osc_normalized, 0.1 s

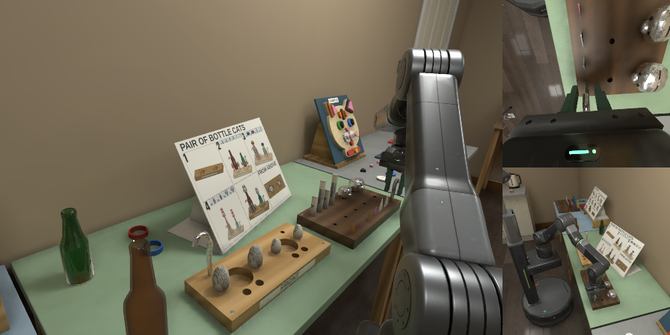R 206 -665 77, 0 1 -100, 98 -19 0, 30. Base. Camera 124 390 483, 48 -80 -35, -85 -53 5

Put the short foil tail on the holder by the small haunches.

[0.000, 0.000, 0.000, 0.000, 0.000, 0.000, 0.85, 0.000, 0.000, 0.000]
